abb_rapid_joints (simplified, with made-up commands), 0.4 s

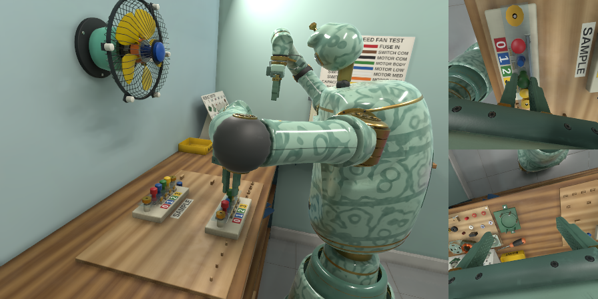R joints 148 60 -86 125 -101 141 -161, 333 -251 322, 0 0 -100, 0 100 0, 110. L joints 110 51 -95 133 126 -105 5, 397 186 90, 1 0 -100, 94 -35 1, 20. Torso joints 212. Base. Camera 250 873 426, 23 -93 -30, -96 -26 6
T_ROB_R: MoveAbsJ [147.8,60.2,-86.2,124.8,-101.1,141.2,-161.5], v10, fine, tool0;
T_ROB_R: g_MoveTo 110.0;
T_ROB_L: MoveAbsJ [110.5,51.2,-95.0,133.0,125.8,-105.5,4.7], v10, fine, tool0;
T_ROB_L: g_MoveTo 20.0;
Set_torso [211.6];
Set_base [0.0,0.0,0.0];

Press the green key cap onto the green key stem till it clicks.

T_ROB_R: MoveAbsJ [147.7,60.1,-86.3,124.6,-101.2,141.2,-161.5], v10, fine, tool0;
T_ROB_L: MoveAbsJ [107.9,51.2,-95.6,132.8,122.4,-104.4,4.1], v30, fine, tool0;
T_ROB_L: g_MoveTo 0.0;
